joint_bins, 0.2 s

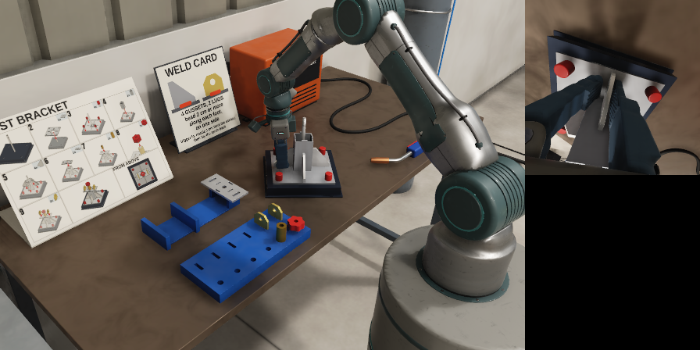R joints -6 48 88 -6 48 128, 636 42 869, -5 -9 -100, 89 -46 0, 17. Torso joints 187. Base. Camera -409 708 1640, 72 -42 -55, -49 -87 1

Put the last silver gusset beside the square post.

127 128 126 128 131 129 48 128 128 128 128
